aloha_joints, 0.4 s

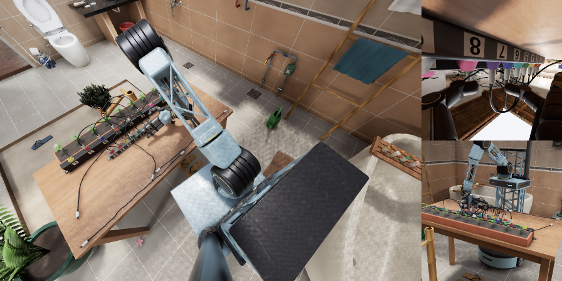R joints -8 55 -19 123 -58 -88 -79, 718 135 83, 58 78 -23, -80 60 0, 49, tips 0 -37 158, 30 125 157, 0 35 160, -30 125 157. Torso joints 497. Base. Camera -7 163 831, 39 -30 -87, -61 -79 0
[-0.131, 0.966, -0.326, 2.140, -1.006, -1.533, -1.376, 0.32, 0.000, -0.037, 0.158, 0.030, 0.125, 0.157, 0.000, 0.035, 0.160, -0.030, 0.125, 0.157, 0.497, 0.000, 0.000, 0.000]

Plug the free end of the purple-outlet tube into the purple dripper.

[-0.124, 0.938, -0.334, 2.171, -1.009, -1.535, -1.369, 0.32, 0.000, -0.037, 0.159, 0.030, 0.125, 0.157, 0.000, 0.035, 0.160, -0.030, 0.125, 0.157, 0.497, 0.000, 0.000, 0.000]
